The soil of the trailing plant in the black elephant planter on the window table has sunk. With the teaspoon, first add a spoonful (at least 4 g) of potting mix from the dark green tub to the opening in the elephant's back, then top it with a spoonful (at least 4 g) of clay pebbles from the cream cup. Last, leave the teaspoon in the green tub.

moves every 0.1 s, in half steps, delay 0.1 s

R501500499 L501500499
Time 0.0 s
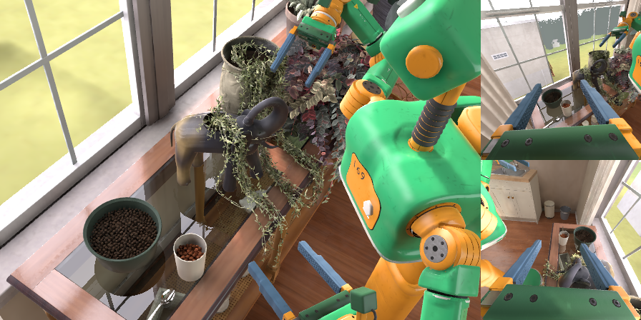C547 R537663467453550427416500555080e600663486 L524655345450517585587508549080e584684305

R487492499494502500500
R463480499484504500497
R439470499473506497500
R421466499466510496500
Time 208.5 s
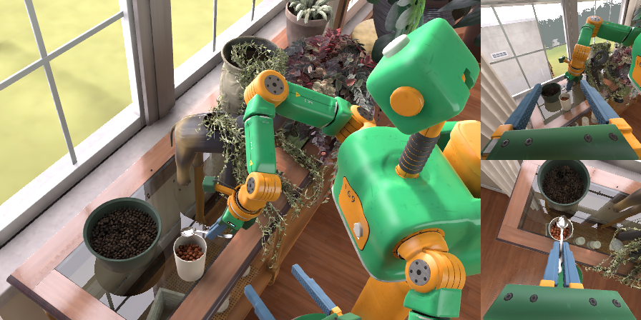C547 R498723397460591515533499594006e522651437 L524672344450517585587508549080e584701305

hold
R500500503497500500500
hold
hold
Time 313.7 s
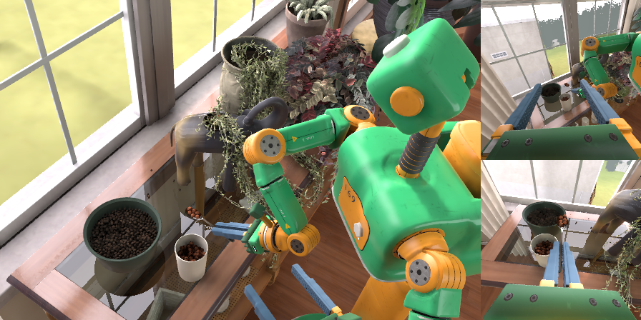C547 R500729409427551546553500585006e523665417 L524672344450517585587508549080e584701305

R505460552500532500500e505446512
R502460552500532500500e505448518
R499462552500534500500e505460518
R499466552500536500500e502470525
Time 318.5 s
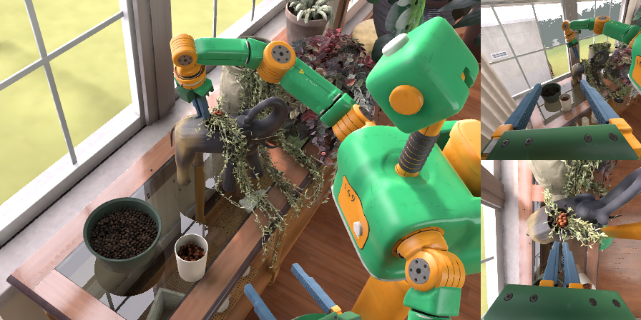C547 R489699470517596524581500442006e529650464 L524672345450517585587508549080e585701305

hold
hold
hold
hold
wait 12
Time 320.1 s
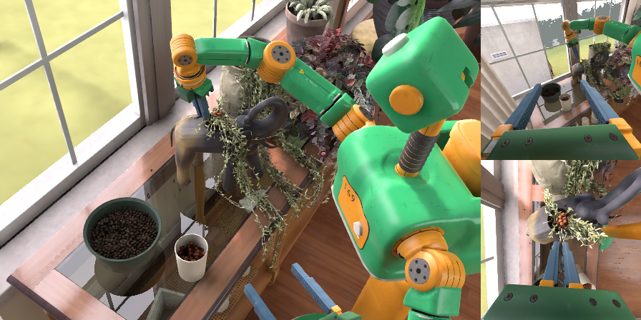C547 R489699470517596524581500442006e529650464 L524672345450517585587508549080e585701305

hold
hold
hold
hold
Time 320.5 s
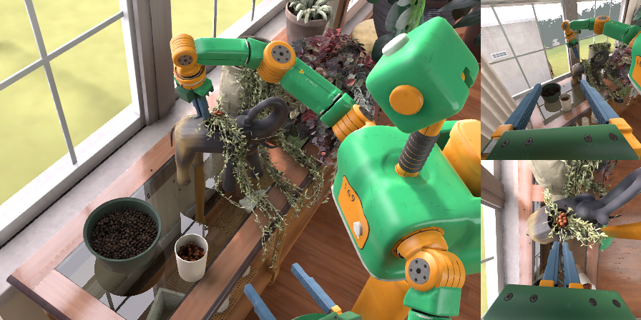C547 R489699470517596524581500442006e529650464 L524672345450517585587508549080e585701305

hold
hold
hold
hold
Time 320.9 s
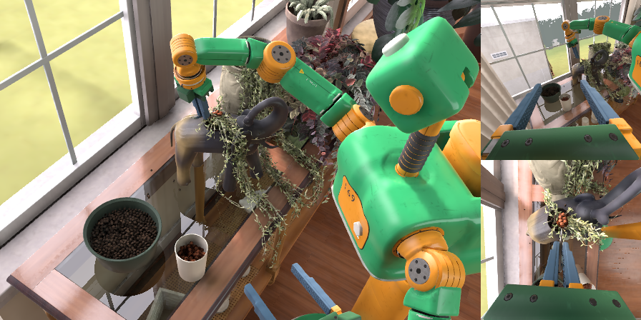C547 R489699470517596524581500442006e529650464 L524672345450517585587508549080e585701305

hold
hold
hold
hold
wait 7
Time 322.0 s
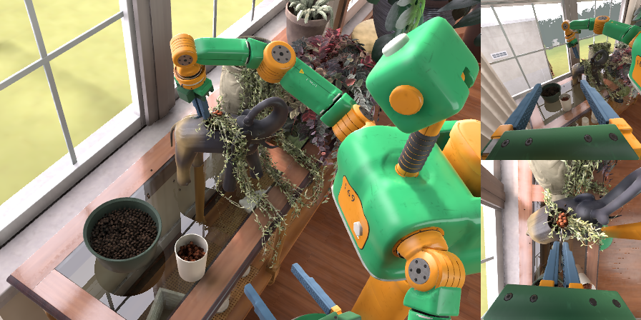C547 R489699470517596524581500442006e529650464 L524672345450517585587508549080e585701305

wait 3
R504498501497502503500
R504494504492502506500
R506492505488504511500
R506492508485504511500
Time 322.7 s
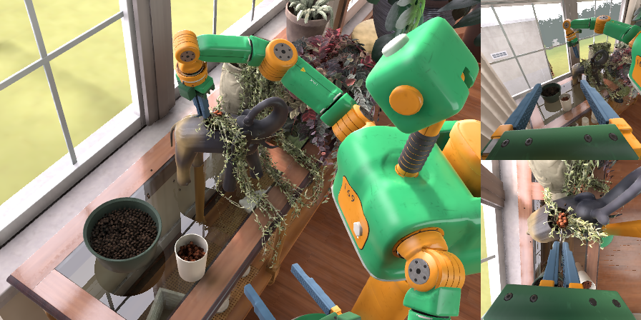C547 R489698470514597519580500440006e531650467 L524672345450517585587508549080e585701305

R508492509484504512500
R508490509484504512500
R507492507485504511500
R507494507486504509500
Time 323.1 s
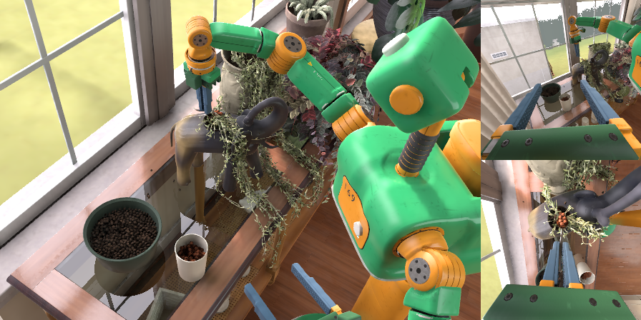C547 R490696472505600507579500438006e536651474 L524671345450517585587508549080e584701305

R506494505489504509500
R506494505491504508500
R507494504491502508500
R507496504491502508500
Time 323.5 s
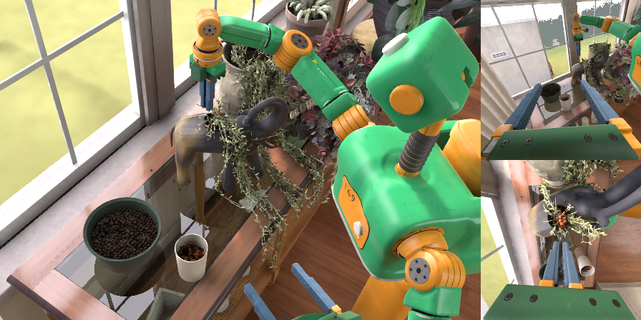C547 R491695474499600499577500436006e540652478 L524672345450517585587508549080e584701305

R507496507491502508500
R507496507492502506500
R506494505493502507500
R506494502493502507500
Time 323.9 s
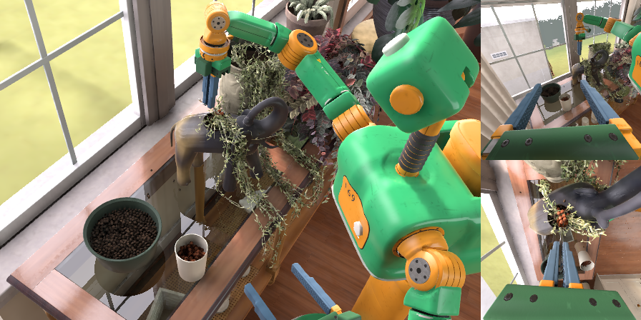C547 R491694475494600493576500435006e543654481 L524672345450517585587508549080e584701305

R507496504492502506500
R507496504493502505500
R504496504493502505500
R504496504495502506500
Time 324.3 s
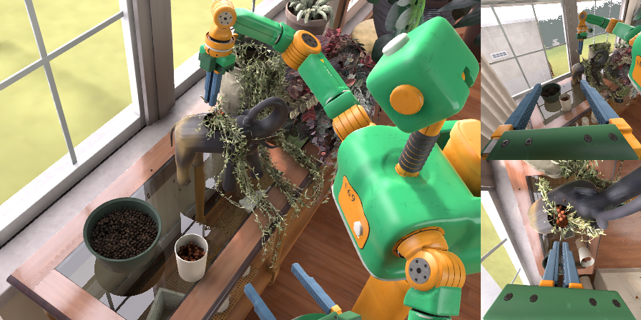C547 R492693476489599487575500434006e546656484 L524671345450517585587508549080e584701305

R506496502496500504500
R506498500497500503500
R504498498
R503498500499500501500
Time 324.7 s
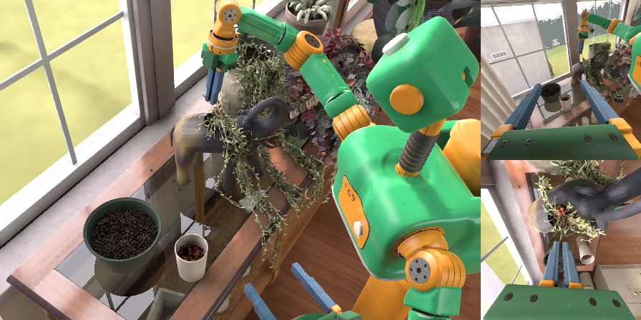C547 R493693477487598485575500434006e547657485 L524671345450517585587508549080e584701305

hold
hold
hold
hold
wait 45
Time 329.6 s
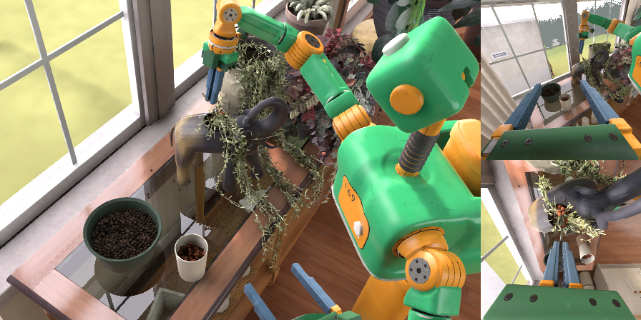C547 R493693477487598485575500434006e547657485 L524672345450517585587508549080e584701305

hold
hold
hold
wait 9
R504496498499500501500
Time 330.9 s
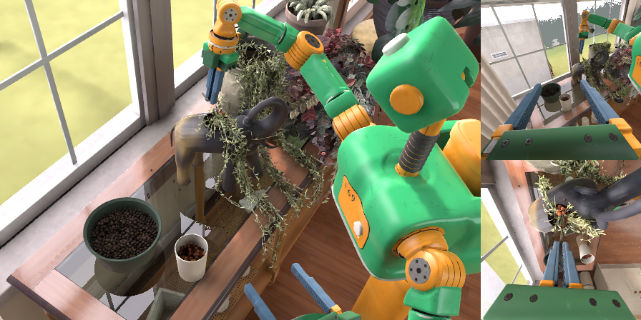C547 R493693477487598485575500434006e547657485 L524672345450517585587508549080e584701305

R503494497497500503500
R503490497496500504500
R501488496496500504500
R497488500497500503500
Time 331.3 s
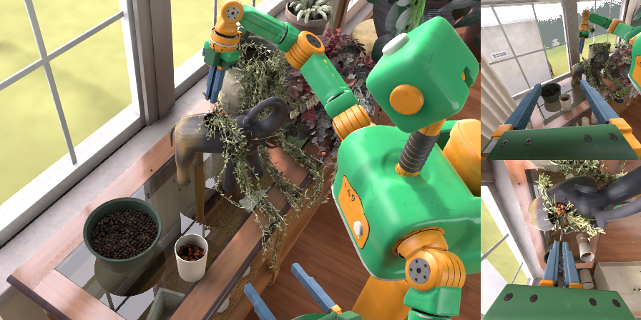C547 R493691476484597482575500434006e548657485 L524671345450517585587508549080e584701305

R490488505497500503500
R482488511497502503500
R478488513497502503500
R481490513
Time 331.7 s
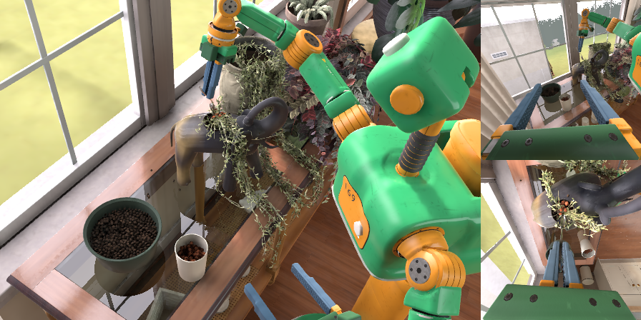C547 R489689478483596479575499433006e545654483 L524672345450517585587508549080e584701305

R486494509500500503500
hold
R500498500
hold
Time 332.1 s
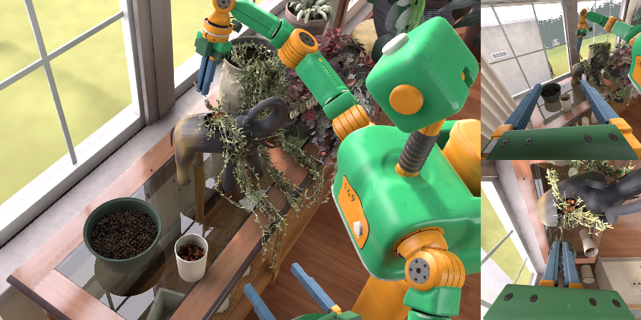C547 R487688479482596479575500433006e543653481 L524671345450517585587508549080e584701305

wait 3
R503498500
R501498499
hold
hold
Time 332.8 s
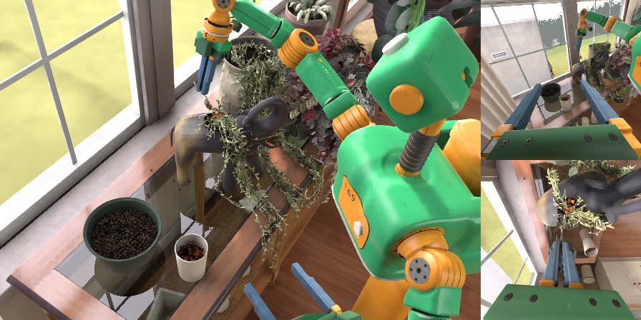C547 R487688479482596479575500433006e543653480 L524671345450517585587508549080e584701305

hold
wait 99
R505498497500492500500
R511498494501482499500
R514498491501472499500e497490492
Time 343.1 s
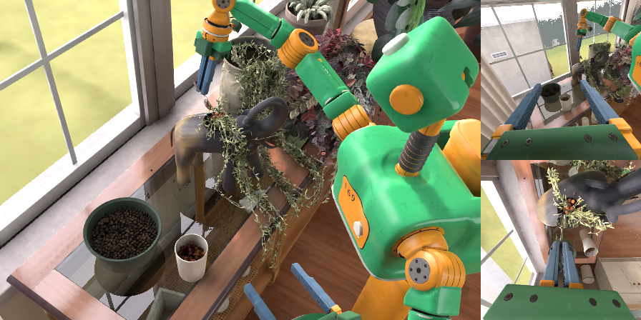C547 R487688479482596479577500436006e542653480 L524671345450517585587508549080e584701305

R518498489504466498500
R518496489504464498500
R519498490501462499500
R519500490501462499500
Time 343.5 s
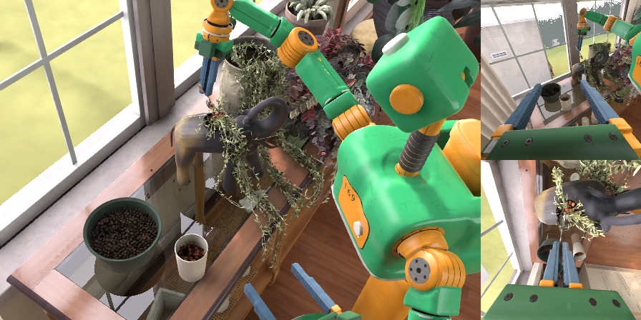C547 R490687477489597478590500457006e541651479 L524671345450517585587508549080e585701305

R521500492503462500500
R522500493503462500500
R522502496501462499500
R522504496501462499500
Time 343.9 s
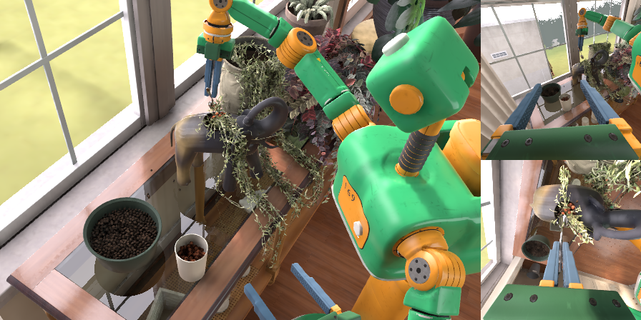C547 R494687476496597477599500483006e541651479 L524672345450517585587508549080e585701305

R520504496503462500500e501496499
R521504497503462500500e506492500
R523504499500462500500e506492500
R523504499500462500500e504494501
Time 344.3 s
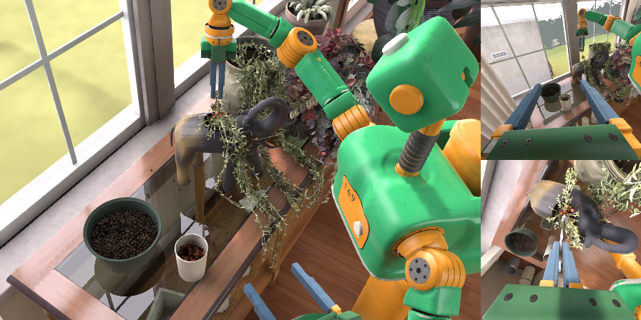C547 R497688475502598478599500511006e542650479 L524672345450517585587508549080e584701305

R521504500501462501500e503496503
R523504501503462500500e506496502
R521504503501464499500e506496500
R517504502500470500500e504496501
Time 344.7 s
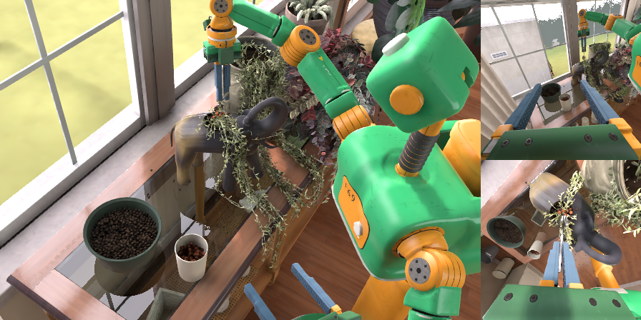C547 R501689476508598481593500538006e544650480 L524671345450517585587508549080e584701305

R513502501500478500500e506498500
R508500499500488500500
hold
R503500500
